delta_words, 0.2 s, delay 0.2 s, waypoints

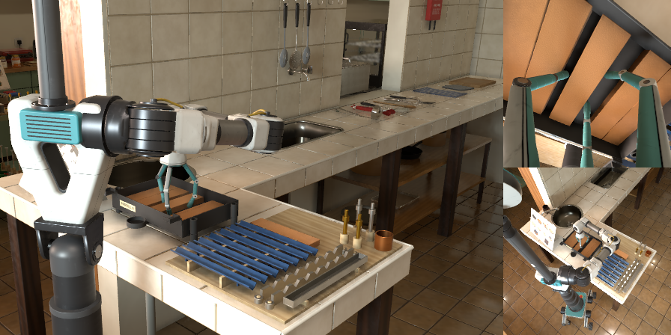R -232 694 1723, 0 100 0, 75 0 -67, 81, tips 0 -48 199, 40 23 199, -40 23 199. Base. Camera 743, 1 31 95, 100 -2 0

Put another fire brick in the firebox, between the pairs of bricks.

R right 1 up 4 near 1 tipaway 7 tipleft 8 open 1t500497500i500500500m500501500 B501500500
